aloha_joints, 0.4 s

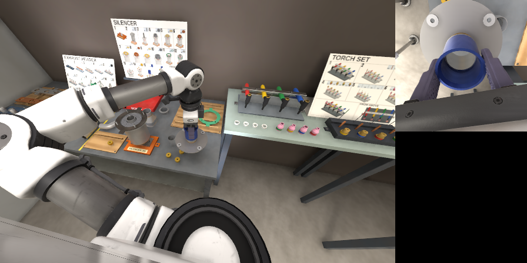R joints -84 109 78 125 67 89 34, 597 111 208, 0 0 -100, 97 22 0, 56. Torso joints 560. Base. Head 11 49. Camera 247 16 609, 65 13 -75, 20 -98 0
[-1.459, 1.904, 1.356, 2.178, 1.177, 1.555, 0.594, 0.51, 0.560, 0.000, 0.000, 0.000, 0.199, 0.848]

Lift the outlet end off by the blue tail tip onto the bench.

[-1.377, 1.884, 1.448, 2.264, 1.251, 1.469, 0.457, 0.42, 0.560, 0.000, 0.000, 0.000, 0.198, 0.848]
